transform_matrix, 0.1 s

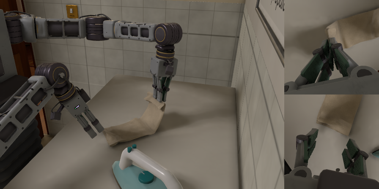R 489 45 75, 31 31 -90, 73 -69 1, 72. L 686 224 128, -8 -7 -99, -72 -69 11, 3. Camera 872 -640 584, -25 85 -46, 96 28 0
right matrix: 0.613 0.727 0.308 0.489 0.656 -0.686 0.314 0.045 0.440 0.009 -0.898 0.075; gripper: 0.072
left matrix: 0.692 -0.718 -0.078 0.686 -0.722 -0.688 -0.074 0.224 -0.001 0.107 -0.994 0.128; gripper: 0.003

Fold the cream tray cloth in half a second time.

right matrix: 0.598 0.755 0.269 0.484 0.688 -0.655 0.313 0.039 0.413 -0.002 -0.911 0.076
left matrix: 0.684 -0.717 -0.138 0.657 -0.730 -0.671 -0.130 0.196 0.001 0.189 -0.982 0.137; gripper: 0.006
